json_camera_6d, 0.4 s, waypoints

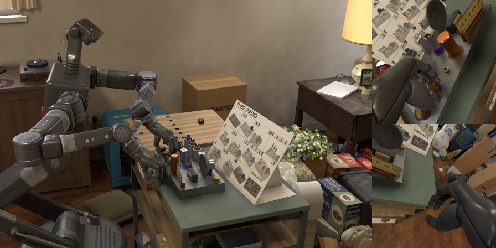R -110 206 1746, 4 93 36, 99 0 -12, 18, tips 15 30 124, 23 63 125, 6 63 126, -10 40 66, -22 39 59. L -90 132 2093, 3 92 40, -96 -8 26, 20, tips 15 -29 124, 24 -60 124, 5 -67 125, -10 -43 55, -22 -42 51. Base. Camera 1006, 1 -92 -39
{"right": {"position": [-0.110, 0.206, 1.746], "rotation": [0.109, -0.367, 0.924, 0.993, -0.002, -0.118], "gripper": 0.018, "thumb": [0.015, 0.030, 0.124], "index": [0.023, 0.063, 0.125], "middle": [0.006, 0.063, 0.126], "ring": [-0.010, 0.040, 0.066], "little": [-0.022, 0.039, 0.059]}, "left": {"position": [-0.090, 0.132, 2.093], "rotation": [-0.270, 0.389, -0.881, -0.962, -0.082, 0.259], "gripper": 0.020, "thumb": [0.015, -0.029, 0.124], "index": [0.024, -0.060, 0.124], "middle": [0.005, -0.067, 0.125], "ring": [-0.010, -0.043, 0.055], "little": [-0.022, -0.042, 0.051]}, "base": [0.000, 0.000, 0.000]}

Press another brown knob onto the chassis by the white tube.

{"right": {"position": [-0.109, 0.207, 1.746], "rotation": [0.109, -0.366, 0.924, 0.993, -0.002, -0.118], "gripper": 0.017, "thumb": [0.014, 0.030, 0.124], "index": [0.024, 0.063, 0.125], "middle": [0.006, 0.063, 0.126], "ring": [-0.010, 0.040, 0.066], "little": [-0.022, 0.039, 0.059]}, "left": {"position": [-0.090, 0.113, 2.085], "rotation": [-0.270, 0.383, -0.883, -0.963, -0.088, 0.257], "gripper": 0.025, "thumb": [0.015, -0.026, 0.124], "index": [0.024, -0.063, 0.124], "middle": [0.005, -0.069, 0.125], "ring": [-0.011, -0.043, 0.055], "little": [-0.022, -0.042, 0.051]}, "base": [0.000, 0.000, 0.000]}
